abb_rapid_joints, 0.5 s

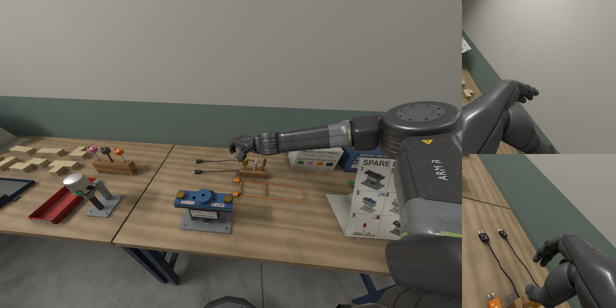R joints 109 46 -126 102 37 -30 77, 586 -185 994, 30 8 -95, 90 31 31, 38, tips 15 20 124, 23 73 125, 6 73 125, -10 41 66, -21 39 59. L joints 25 120 34 141 -114 50 -20, 332 184 1448, 71 -70 -8, -70 -68 -19, 96, tips 15 12 123, 21 -106 124, 4 -106 125, -13 -107 122, -28 -104 102. Torso joints 326. Base. Head -15 38. Camera 83 -22 1429, 75 -20 -63, -26 -97 1
T_ROB_R: MoveAbsJ [109.3,46.0,-126.0,102.1,36.9,-30.0,76.6], vmax, fine, tool0;
T_ROB_R: g_MoveTo 38.1;
T_ROB_R: Set_thumb [15.2,19.9,124.1];
T_ROB_R: Set_index [23.4,72.8,125.4];
T_ROB_R: Set_middle [5.9,73.4,125.0];
T_ROB_R: Set_ring [-9.7,40.7,65.7];
T_ROB_R: Set_little [-21.5,39.1,59.3];
T_ROB_L: MoveAbsJ [24.7,119.6,33.9,141.0,-113.5,50.3,-19.6], vmax, fine, tool0;
T_ROB_L: g_MoveTo 96.0;
T_ROB_L: Set_thumb [15.0,12.0,123.1];
T_ROB_L: Set_index [21.1,-105.6,124.2];
T_ROB_L: Set_middle [4.0,-106.2,125.3];
T_ROB_L: Set_ring [-12.6,-106.9,121.5];
T_ROB_L: Set_little [-28.1,-104.4,102.2];
Set_torso [326.0];
Set_base [0.0,0.0,0.0];
Set_head [-15.0,37.9];

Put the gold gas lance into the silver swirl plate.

T_ROB_R: MoveAbsJ [108.4,40.0,-127.4,79.7,94.0,-30.7,22.5], vmax, fine, tool0;
T_ROB_R: Set_thumb [15.0,19.8,124.0];
T_ROB_R: Set_ring [-9.7,40.8,65.1];
T_ROB_R: Set_little [-21.3,39.1,59.3];
T_ROB_L: MoveAbsJ [24.7,119.6,33.8,141.0,-113.6,50.2,-19.6], vmax, fine, tool0;
Set_base [0.0,-0.1,0.0];
